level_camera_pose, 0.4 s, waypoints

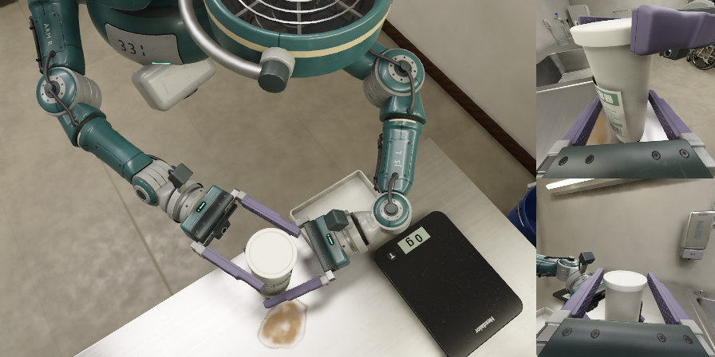R 10 554 150, 82 -13 -55, -56 0 -83, 80. L -9 660 147, -88 34 -34, -36 0 93, 80. Camera 736, 0 90 44, 100 0 0
R503639287582487445444500417080 L498665287412534466464500593080

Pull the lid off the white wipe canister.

R502639287582487445444500417035 L498665287412534466464500593037
